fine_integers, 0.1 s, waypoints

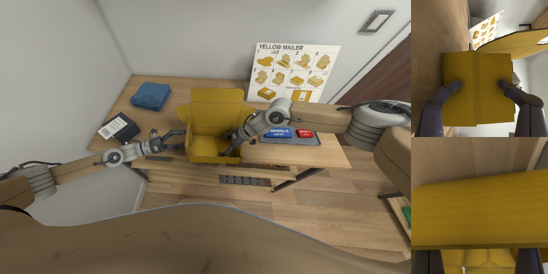R 413 -47 19, 5 49 -87, -99 12 1, 68, tips 0 -43 146, 0 42 147. L 402 128 82, 39 -92 -1, 1 -1 100, 69, tips 0 43 146, 0 -43 147. Base. Head 5 57. Camera 85 7 600, 54 4 -84, 8 -100 0
41285,-4708,1855,-18045,20377,4808,6769,0,-4250,14596,0,4179,14659,40230,12782,8160,15614,3198,3058,6899,0,4279,14593,0,-4281,14655,0,0,0,848,10014

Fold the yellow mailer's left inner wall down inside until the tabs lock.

41227,-4780,1052,-18124,20380,4575,7352,0,-4623,14618,0,4209,14763,40322,12763,8140,15556,3212,3131,6930,0,4351,14619,0,-4197,14665,-8,9,8,840,10007
